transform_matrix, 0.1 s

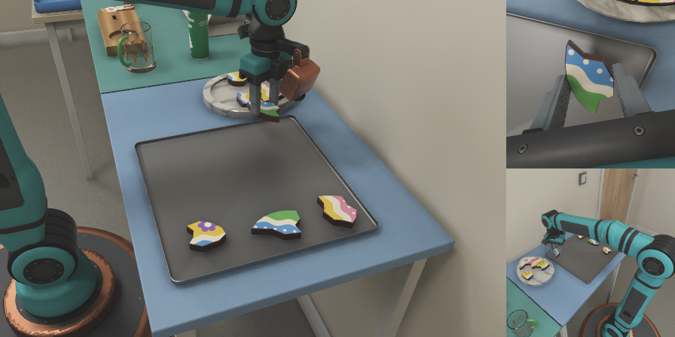R 570 -70 74, 0 -1 -100, 94 33 0, 47. Camera 158 -808 589, 36 68 -64, 89 -45 3
matrix: -0.334 0.943 0.001 0.570 0.942 0.334 -0.010 -0.070 -0.010 -0.003 -1.000 0.074; gripper: 0.047

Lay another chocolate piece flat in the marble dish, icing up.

matrix: 0.165 0.986 -0.006 0.565 0.986 -0.165 -0.001 0.010 -0.002 -0.006 -1.000 0.074; gripper: 0.043
